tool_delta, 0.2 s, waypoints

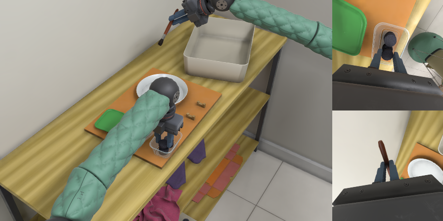R 28 712 1286, -82 53 23, 55 84 2, 11. L -7 906 844, -1 100 1, 88 1 -48, 32. Camera 972, 0 67 74, 100 0 0

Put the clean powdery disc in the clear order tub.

R500500500500500500489 L499499515500500500495
